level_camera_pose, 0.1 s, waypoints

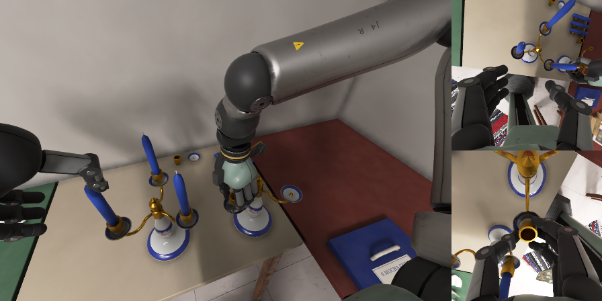R 17 409 288, -1 100 -2, 72 0 -69, 23, tips 0 -18 144, 23 16 147, 0 22 147, -23 9 144. L -214 219 155, 1 94 34, 89 -17 42, 64, tips 0 42 145, 23 -40 147, 0 -40 147, -23 -40 147. Base. Camera 620, 0 66 75, 100 0 0
R504602322499600498572500431023t500500500i500500500m500500500r500500500 L447555289501594534589483542064t500500500i500500500m500500500r500500500 B500500500

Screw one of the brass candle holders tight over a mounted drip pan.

R504602324498600499491499400008t500514495i500493498m500488497r500501500 L447555289502594534590483541064r500501500
